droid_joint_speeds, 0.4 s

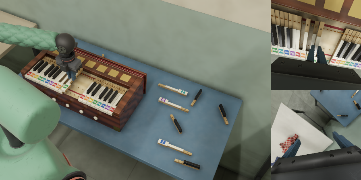R joints 119 57 -105 88 -75 100 -130, 809 -461 437, 0 0 -100, 35 94 0, 110. L joints 113 87 -116 141 88 -87 -107, 463 398 172, 0 0 -100, 32 -95 0, 11. Torso joints 571. Camera -18 -520 1243, 46 46 -76, 72 -69 1

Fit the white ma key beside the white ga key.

[0.00, 0.00, 0.00, 0.00, 0.00, 0.00, 0.00, 0.00, -0.01, 0.00, 0.00, 0.00, -0.01, 0.01, 0.00, 1.00, 0.000]
